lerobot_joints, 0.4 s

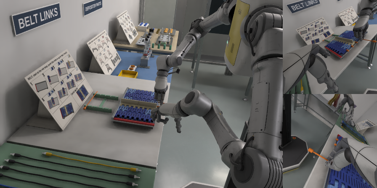R joints 25 63 -71 121 65 -36 -32, 383 -208 41, -2 0 -100, 4 100 -1, 0, tips 17 41 134, 18 58 136, 7 48 72, -11 45 64. L joints 3 51 -70 136 -15 -56 71, 333 105 125, 0 -26 -97, -93 36 -10, 104, tips 9 10 133, 26 -110 135, 7 -113 135, -11 -44 71. Torso joints 941. Base. Camera 330 960 729, 13 -87 -48, -98 -18 6
{"right_j1.pos": 24.9, "right_j2.pos": 62.6, "right_j3.pos": -71.1, "right_j4.pos": 120.6, "right_j5.pos": 64.9, "right_j6.pos": -36.1, "right_j7.pos": -32.4, "right_grip.pos": 0, "right_thumb_x.pos": 16.9, "right_thumb_y.pos": 40.6, "right_thumb_z.pos": 134.3, "right_index_x.pos": 17.6, "right_index_y.pos": 58.0, "right_index_z.pos": 136.2, "right_middle_x.pos": 7.0, "right_middle_y.pos": 48.0, "right_middle_z.pos": 72.0, "right_ring_x.pos": -10.9, "right_ring_y.pos": 45.3, "right_ring_z.pos": 63.8, "left_j1.pos": 2.8, "left_j2.pos": 51.1, "left_j3.pos": -69.8, "left_j4.pos": 136.2, "left_j5.pos": -15.2, "left_j6.pos": -55.5, "left_j7.pos": 71.1, "left_grip.pos": 100, "left_thumb_x.pos": 8.7, "left_thumb_y.pos": 10.3, "left_thumb_z.pos": 132.9, "left_index_x.pos": 25.5, "left_index_y.pos": -110.5, "left_index_z.pos": 135.5, "left_middle_x.pos": 7.2, "left_middle_y.pos": -112.7, "left_middle_z.pos": 135.3, "left_ring_x.pos": -10.9, "left_ring_y.pos": -43.6, "left_ring_z.pos": 71.1, "t1.pos": 940.5, "forward.pos": 0.0, "left.pos": 0.0, "turn_left.pos": 0.0}

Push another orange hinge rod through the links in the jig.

{"right_j1.pos": 24.9, "right_j2.pos": 62.6, "right_j3.pos": -71.1, "right_j4.pos": 120.6, "right_j5.pos": 64.9, "right_j6.pos": -36.1, "right_j7.pos": -32.4, "right_grip.pos": 0, "right_thumb_x.pos": 15.8, "right_thumb_y.pos": 36.7, "right_thumb_z.pos": 133.9, "right_index_x.pos": 16.7, "right_index_y.pos": 61.4, "right_index_z.pos": 135.9, "right_middle_x.pos": 7.0, "right_middle_y.pos": 48.0, "right_middle_z.pos": 72.0, "right_ring_x.pos": -10.8, "right_ring_y.pos": 44.5, "right_ring_z.pos": 64.4, "left_j1.pos": 2.8, "left_j2.pos": 51.1, "left_j3.pos": -69.8, "left_j4.pos": 136.2, "left_j5.pos": -15.2, "left_j6.pos": -55.5, "left_j7.pos": 71.1, "left_grip.pos": 100, "left_thumb_x.pos": 9.1, "left_thumb_y.pos": 10.6, "left_thumb_z.pos": 133.3, "left_index_x.pos": 25.7, "left_index_y.pos": -112.6, "left_index_z.pos": 135.3, "left_middle_x.pos": 7.2, "left_middle_y.pos": -112.9, "left_middle_z.pos": 135.3, "left_ring_x.pos": -10.8, "left_ring_y.pos": -43.5, "left_ring_z.pos": 71.0, "t1.pos": 940.5, "forward.pos": 0.0, "left.pos": 0.0, "turn_left.pos": 0.0}
